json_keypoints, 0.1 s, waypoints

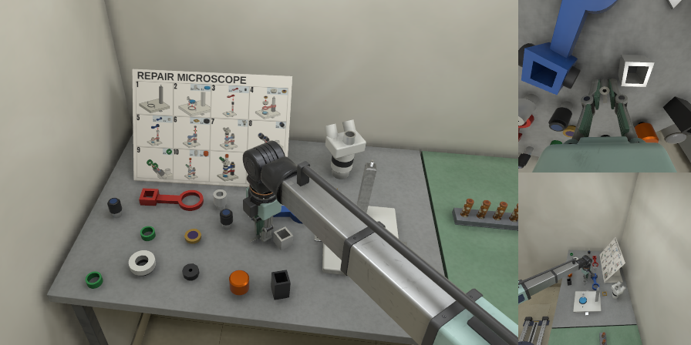R 562 -594 23, 0 0 -100, -68 74 0, 15. Base. Camera 486 142 891, 9 -73 -67, -99 -12 1
{"arm": {"points": [562.1, -593.7, 143.1, 573.8, -606.6, 23.1, 550.3, -581.0, 23.1]}, "base": [0.0, 0.0, 0.000]}

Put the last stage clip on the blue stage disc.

{"arm": {"points": [560.4, -593.9, 167.1, 567.5, -601.3, 47.1, 553.9, -586.6, 47.1]}, "base": [0.6, 0.0, 0.000]}
